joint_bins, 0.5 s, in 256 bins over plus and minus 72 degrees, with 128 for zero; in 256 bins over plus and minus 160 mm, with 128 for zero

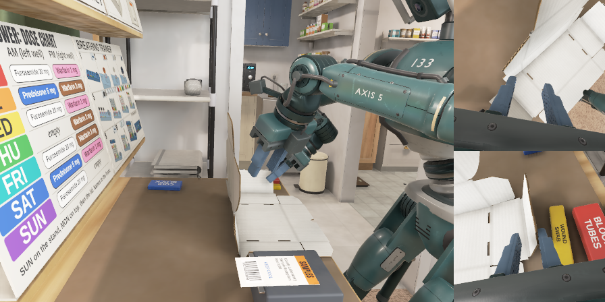R joints 61 57 -101 142 5 -84 96, 384 -182 65, 73 0 -68, -1 -100 -1, 26. L joints 79 57 -72 113 90 -69 0, 471 157 196, 26 -44 -86, -83 -56 4, 40. Torso joints 380. Base. Camera 596 796 387, -8 -97 -24, -100 7 3

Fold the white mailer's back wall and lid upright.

152 130 150 122 206 127 103 93 130 99 111 132 91 108 216 93 127 128 128 128
